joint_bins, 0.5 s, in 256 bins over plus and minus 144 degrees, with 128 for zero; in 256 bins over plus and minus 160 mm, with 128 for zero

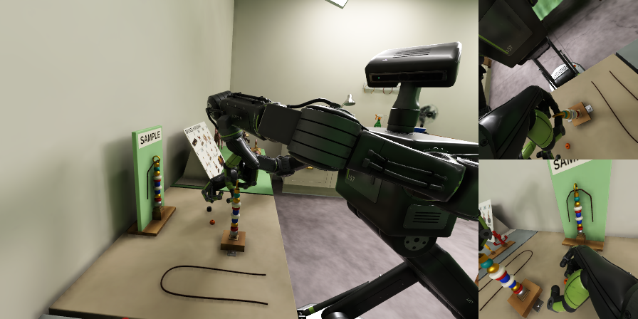R joints 42 44 -43 109 67 -49 57, 509 -69 76, -8 77 -63, 99 10 0, 25, tips 16 19 107, 16 75 108, 6 44 74, -10 40 66, -22 39 60. L joints 106 9 -93 68 123 -106 -118, 465 25 175, 27 0 -96, 96 -1 27, 0, tips 18 -38 105, 20 -52 106, 7 -44 67, -10 -41 60, -21 -40 54. Torso joints 296. Base. Camera 494 584 408, -6 -96 -26, -100 4 6

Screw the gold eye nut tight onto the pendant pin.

128 128 128 128 128 128 128 66 128 128 128 128 128 128 128 128 128 128 128 128 128 128 128 132 134 125 132 133 143 166 12 128 129 128 128 126 129 127 128 129 128 128 129 129 129 130 128 128 128 128
